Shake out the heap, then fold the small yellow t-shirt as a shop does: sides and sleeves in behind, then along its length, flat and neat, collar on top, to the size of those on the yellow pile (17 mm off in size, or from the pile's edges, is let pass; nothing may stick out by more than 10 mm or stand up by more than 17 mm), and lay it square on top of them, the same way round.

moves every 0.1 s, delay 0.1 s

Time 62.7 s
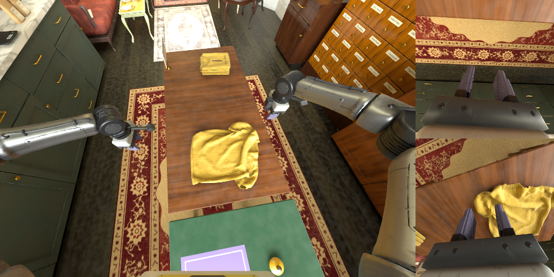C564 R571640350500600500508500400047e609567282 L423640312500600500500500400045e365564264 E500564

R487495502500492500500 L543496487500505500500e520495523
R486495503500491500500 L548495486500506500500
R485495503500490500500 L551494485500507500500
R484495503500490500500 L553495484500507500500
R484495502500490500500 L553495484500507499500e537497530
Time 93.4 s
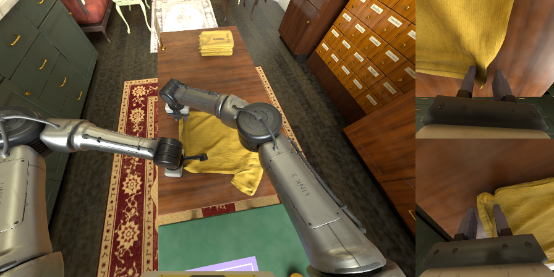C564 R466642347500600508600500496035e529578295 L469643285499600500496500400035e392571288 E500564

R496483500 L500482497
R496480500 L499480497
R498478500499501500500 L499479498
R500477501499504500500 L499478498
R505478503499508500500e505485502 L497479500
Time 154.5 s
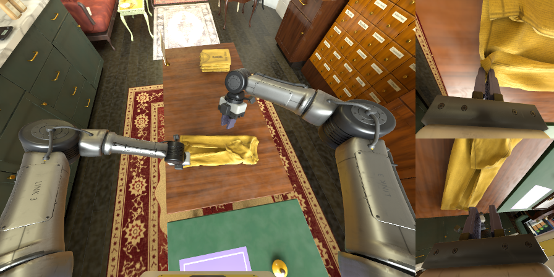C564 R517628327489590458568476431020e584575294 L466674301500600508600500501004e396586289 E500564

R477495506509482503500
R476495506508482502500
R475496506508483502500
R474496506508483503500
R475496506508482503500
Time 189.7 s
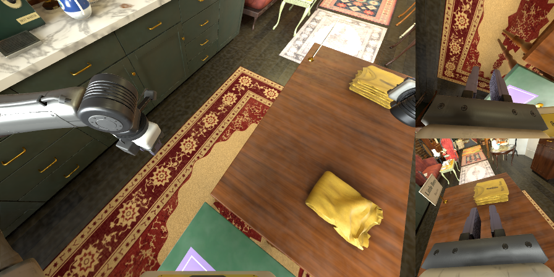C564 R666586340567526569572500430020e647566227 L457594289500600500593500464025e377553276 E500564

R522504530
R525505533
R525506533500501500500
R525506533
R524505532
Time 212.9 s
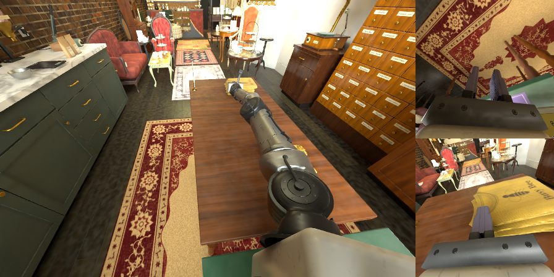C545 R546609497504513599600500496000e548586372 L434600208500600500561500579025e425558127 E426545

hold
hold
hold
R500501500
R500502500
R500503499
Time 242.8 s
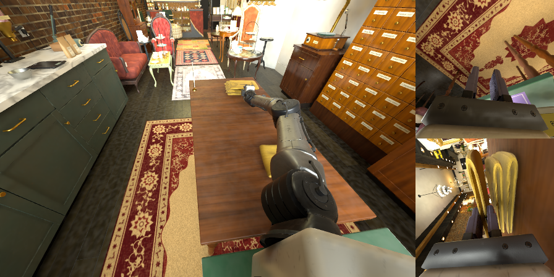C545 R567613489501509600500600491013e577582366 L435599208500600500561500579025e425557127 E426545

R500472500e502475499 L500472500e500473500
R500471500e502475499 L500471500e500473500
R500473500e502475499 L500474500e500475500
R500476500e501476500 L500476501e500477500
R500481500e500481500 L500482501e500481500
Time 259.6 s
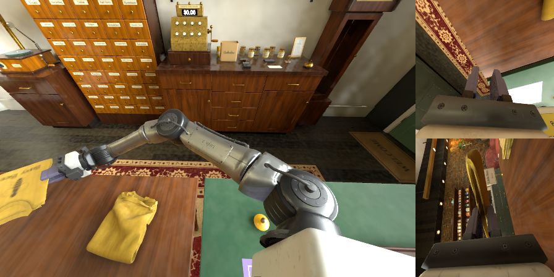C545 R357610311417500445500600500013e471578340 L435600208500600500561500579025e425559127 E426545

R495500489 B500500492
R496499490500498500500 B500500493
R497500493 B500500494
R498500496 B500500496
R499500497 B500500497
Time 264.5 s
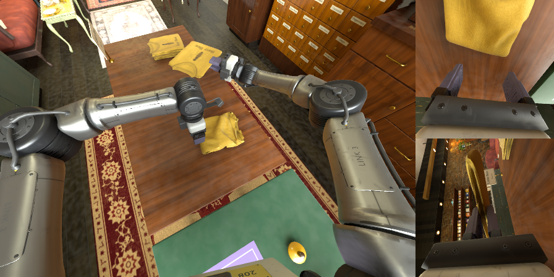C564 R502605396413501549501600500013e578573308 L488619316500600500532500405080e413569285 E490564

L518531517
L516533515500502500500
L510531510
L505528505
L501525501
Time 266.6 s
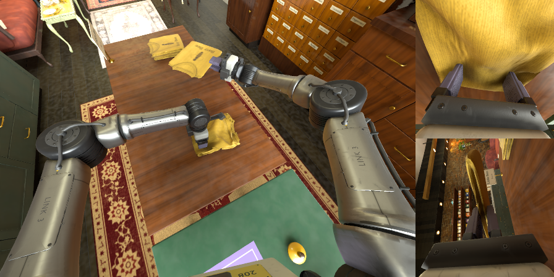C564 R502604396413501549501600500013e578573307 L489642320501600500527500404080e416581285 E490564

hold
hold
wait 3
L495505496
L492505495
L489505494
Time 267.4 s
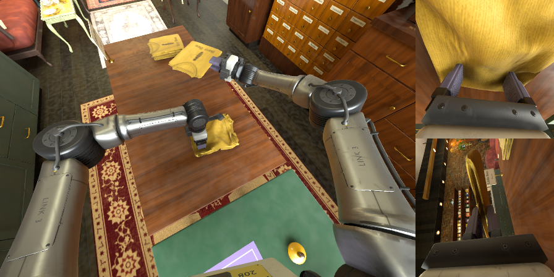C564 R502604397413501549501600500013e578573307 L488642319501600500527500404080e414581284 E490564

L486505493
L483505492
L481505491
L481505490
L481505490
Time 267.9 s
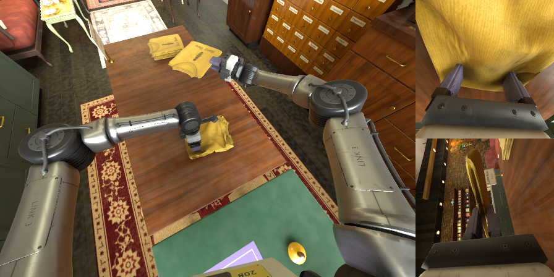C564 R502604396413501549501600500013e578573307 L481642317501600500527500404080e409581282 E490564

L481505490
L480505490
L480505490
L480505490e485498492
L481505490e485497492
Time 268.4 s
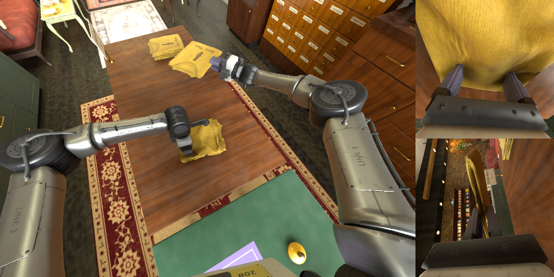C564 R502604396413501549501600500013e578573308 L472642313501600500527500404080e399581278 E490564

L481505490
L482505491
L484505492
L488505494
L491505495
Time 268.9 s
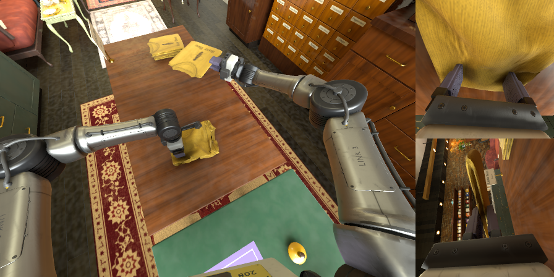C564 R502604396413501549501600500013e579573308 L465642310501600500527500404080e393579274 E490564

L494505496
hold
hold
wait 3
R502500498500499500500 L497504497500500501460
R505500496500498500500 L497502497
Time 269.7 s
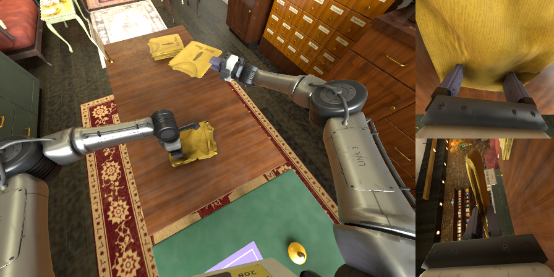C564 R502604396412501548501600500013e579573307 L464642309501600501527500404080e392579273 E490564

R508500495500496500500 L498500498
R510501494500495500500 L499497498499500501500
R513500495500495501500 L499494499
R516499494500494501500 L500492500
R517499492500493500500 L500490500
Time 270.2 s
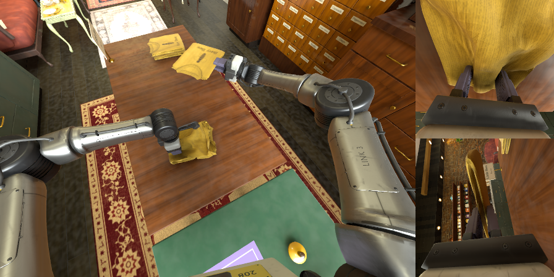C564 R508604394409500541500600500013e582572307 L464639309500600500527500404040e392578274 E490564

R518500491500492500500 L500489500
R520501490500491500500 L500489500
R521500489500490500500 L500489501500501500500
R521500488500491500500 L500488501500504500500
R521500487500492500500 L500488501500508500500
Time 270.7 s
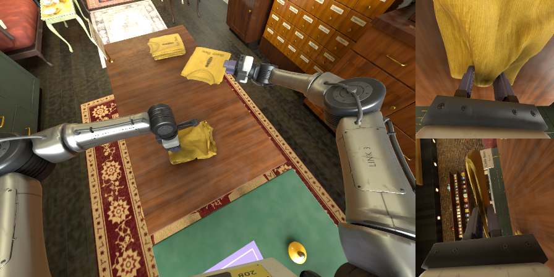C564 R518604388403501526501600500013e587570306 L464634309500600500525500403040e391575274 E490564

R522501487500492501500 L499489501500511500500
R522502487500492501500 L499490502500511500500
R522503487500493500500 L499490503500511500500
R522502487500493500500 L499490503500511500500
R521503487500492500500 L499491503500511500500
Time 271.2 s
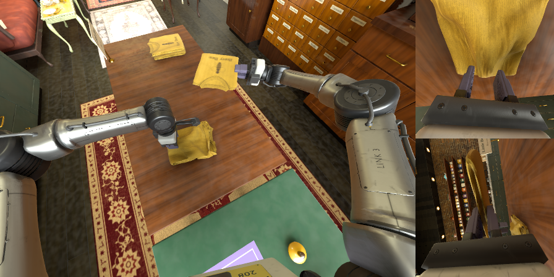C564 R529605381401500513500600500013e593569304 L463628310500600500505500400040e391572274 E490564

R521504487500492500500 L499491504500511500500e501491501
R519505487500493500500 L499491505500511500500
R519505488500493501500 L499491505500511500500
R519505487500493501500 L499493504500511500500
R518505487500493500500 L499492504500511500500
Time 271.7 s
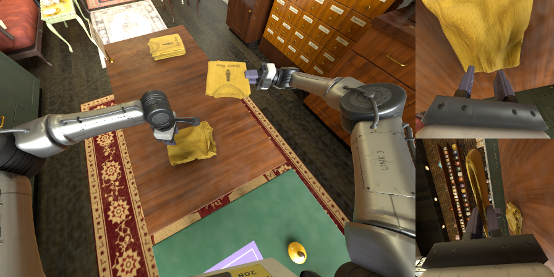C564 R538608375400500501500600500013e596571302 L463624312500600500488500401040e391569274 E490564

R516505488500493500500 L499493505500511500500
R515506488500492500500 L499493506500511500500
R513506488500492501500 L499493506500511500500
R512506488500493500500 L499493505500511500500
R510506489500493500500 L500494504500511501500
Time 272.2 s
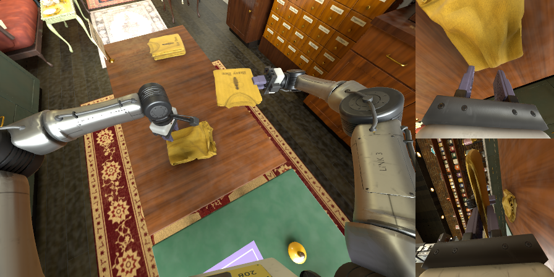C564 R547611368401500487500600500013e598574301 L462620315500600500466500406040e392567274 E490564

R508505490500493500500 L500495504500512501500
R506507490500495500500 L500495504500513500500
R505507491 L500495505500514500500
R506508491500499501500 L501495505500515500500
R506509491500498500500 L503495505501515500500
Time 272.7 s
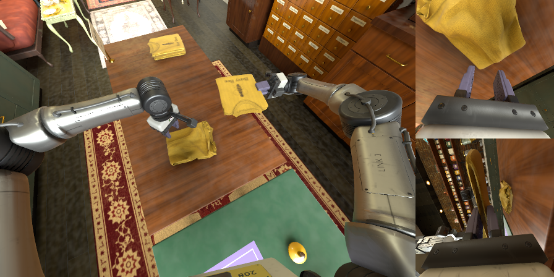C564 R550614363402500480500600500013e600575301 L463618317499600500445500417040e393566275 E490564

R505510491500498500500 L502495505501515500500
R504510492 L502495506500515500500e505495503
R504511492500499500500 L503496506500515500500e505495503
R505512493500499500500 L504496506500515500500
R504513493500498500500 L505496506500515500500
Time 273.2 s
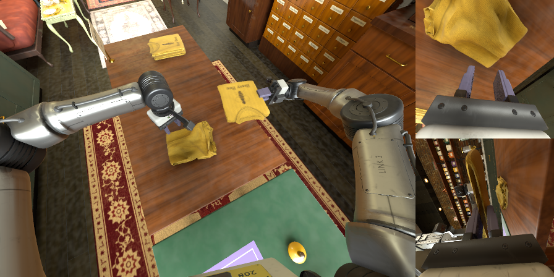C564 R553620359403500477500600500013e602577299 L464615320499600501425500434040e395565276 E490564

R504514493 L505496507500515500500
R503513494 L505497507500515500500
R503512495500499500500 L504497506500514500500
R503512495500498500500 L505498505500512500500
R502512496 L504498505500511500500
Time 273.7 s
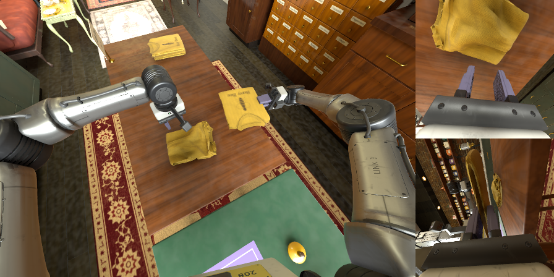C564 R554627356403500475500600500013e601581299 L467614323500600501411500455040e398565278 E490564

R501510497 L503498505500510500500
R501509498500499501500 L503498504500509500500
R501507498 L503499504500508500500
R501507499 L503499504500507500500
R500505499 L502499503500505500500
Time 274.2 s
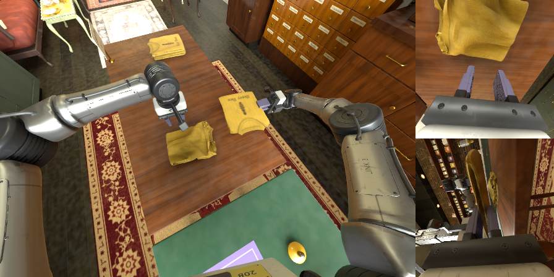C564 R555631355404500474500600500013e600585299 L468613325500600501405500470040e401565279 E490564

R500504499 L502500502500503500500
L501500501500502500500
hold
hold
R502502501
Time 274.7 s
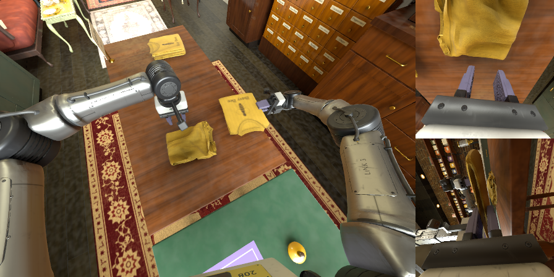C564 R555632354404500474500600500013e600586299 L469613326500600501404500473040e401565280 E490564

R503504501
R505507502500499500500
R505509502
R505511502
R503511501
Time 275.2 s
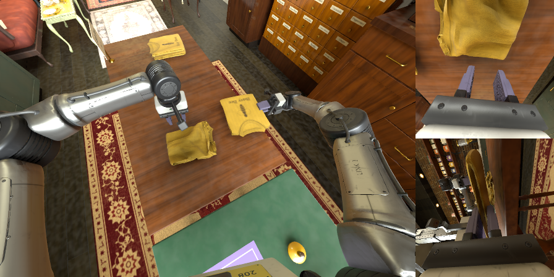C564 R557635355404500473500600500013e597590299 L469613326500600501404500473040e401565280 E490564

R502511501
R501511500
R501509500
R500507500
hold
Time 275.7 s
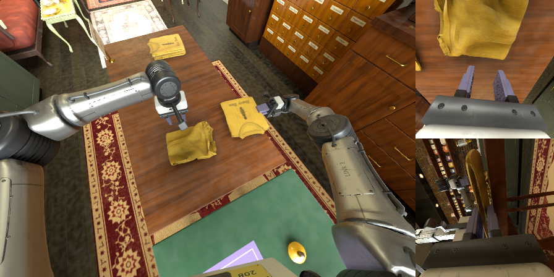C564 R558641355404500473500600500013e592598299 L469613326500600501404500473040e401565280 E490564

R500501500
hold
hold
R500500500500500499527
hold
hold
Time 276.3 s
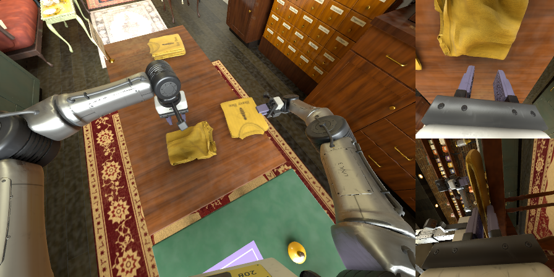C564 R558641355404501473501600500013e593598299 L469613326500600501404500473040e401565280 E490564

hold
hold
hold
hold
hold
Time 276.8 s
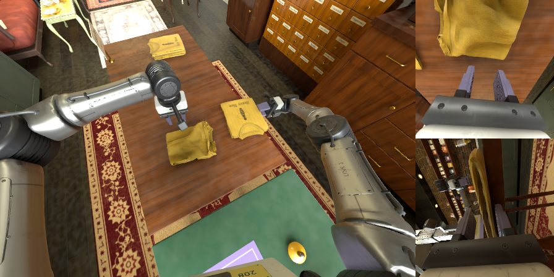C564 R558641355404501473501600500040e592598299 L469613326500600501404500473040e401565280 E490564

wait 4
R501500501
R508500503
R516498505
R520491506500503499500
R518483505500505498500
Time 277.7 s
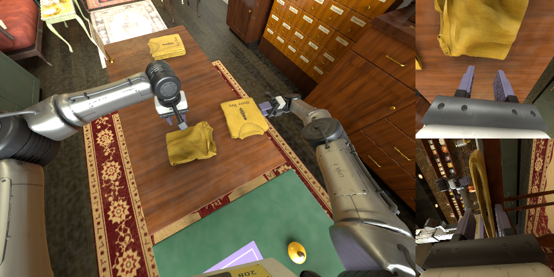C564 R562641357404501473501600500040e590602298 L469613326500600501404500473040e401565280 E490564

R515471505500507497500
R508465504500508496500
R501462502500509495500
R495461501501509495500
R491461501501509495500
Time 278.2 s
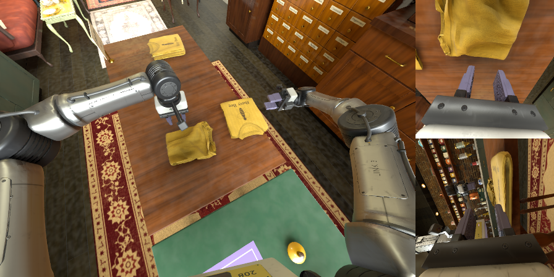C564 R566625358401507487508600500040e610575295 L469613326500600501404500473040e401565279 E490564

R487460502500509496500
R483461502500509496500
R477461502500509496500
R476466501501508496500
R480475501500506496500
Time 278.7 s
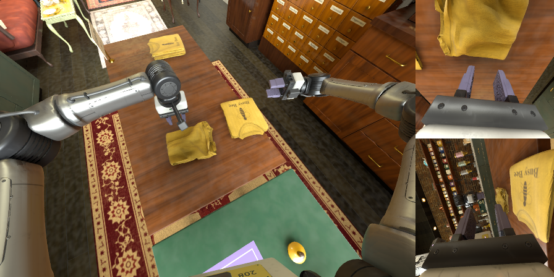C564 R558605359401515503515599499040e618557288 L469613326500600501404500473040e401565280 E490564

R487485501500504498500
R493493501
R498498500
hold
hold
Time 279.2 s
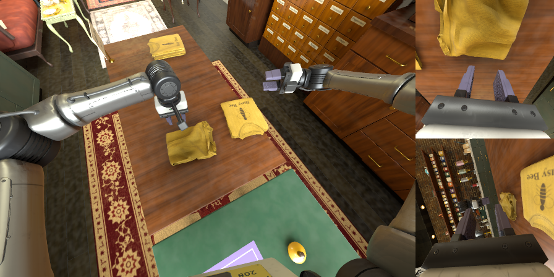C564 R553599360402518507517598498040e619553287 L469613326500600501404500473040e401565280 E490564

L499500500
L497500499500499500500 B500500498
L494500498 B500500494
L492500497500498500500 B500500491
L490500497500498500500e490496494 B500500488
L488500496500497500500 B500500486
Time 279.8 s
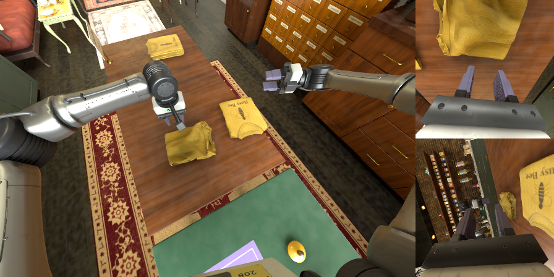C564 R553599360402517507517598498040e619553286 L466613325500600501404500471040e399564278 E490564

L485500495500496500500 B500500483
L482501494500496500500 B500500481
L481500493500496500500 B500500479
L480500493500496500500 B500500478
L480500492500495500500 B500500477
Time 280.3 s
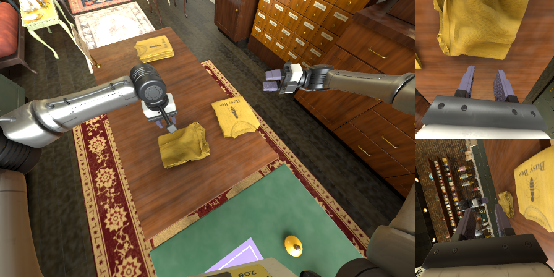C564 R553599360402517507517598498040e620553286 L458613322500600501406500465040e391564274 E490564

L479500491500495500500 B500500476
L479500491500495500500 B500500475
L480500491500495500500 B500500476
L481500491500495500500 B500500477
L481500491500496500500 B500500478
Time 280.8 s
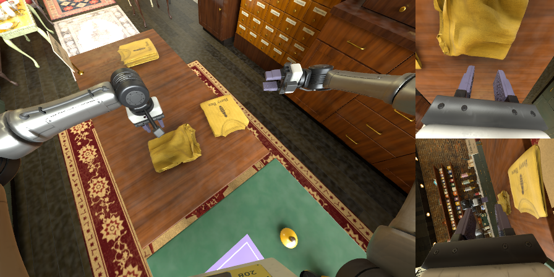C564 R553599360402517507517598498040e620553286 L447613318500600501410500457040e382565267 E490564

L482500491500496500500e488497488 B500500479
L484500491500496500500 B500500481
L486500492500497500500 B500500483
L489500494500498500500 B500500486
L491500495500498500500 B500500489
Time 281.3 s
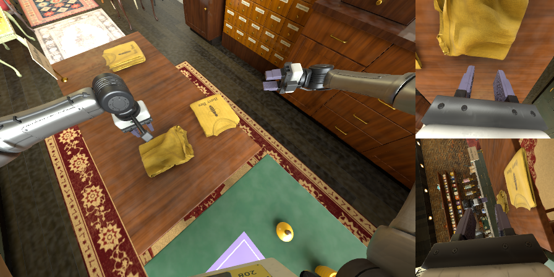C564 R553599360402517507517598498040e619553286 L439613313500600501413500451040e376564261 E490564

L493500496 B500500492
L495500498499499500500 B500500494
hold
L500500500
hold
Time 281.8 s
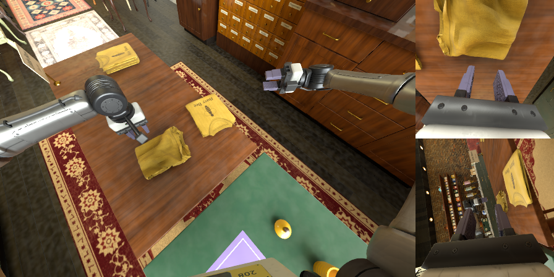C564 R553599360402517507517598498040e619553287 L436613312500600501414500449040e374564259 E490564

hold
hold
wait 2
R499499500
R498498500500500501500
R496495501500500503500
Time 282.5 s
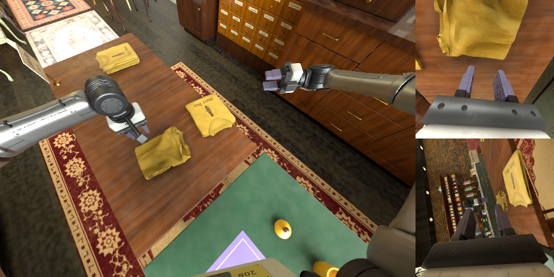C564 R553599360402517507517598498040e619553287 L436613312500600501414500449040e374564259 E490564

R494493502500501505500
R491490502500501506500e497499502
R489488502499501507500e495498504
R487485503499501509500e495498503
R486483504499502511500e496499502
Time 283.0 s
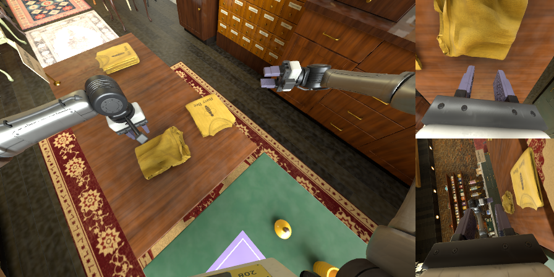C564 R549594361401508509507600497040e617553288 L436613312500600501414500449040e374564259 E490564

R485481504499503512500e496502504
R484479505499503513500e495501504
R484477506499503514500e493500505
R483475507498503515500e492499505
R484473507497504516500e493500505
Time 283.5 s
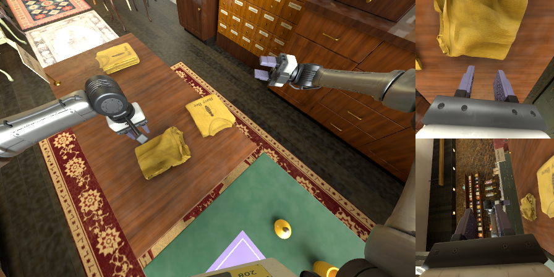C564 R541583363402485514485599496040e614553290 L436613312500600501414500449040e374564259 E490564

R484472508497505518500e492500505
R485472509496506519500e491500506
R486473510495507519500e491501506
R488473512494507519500e491501506
R490476513493508519500e490502507
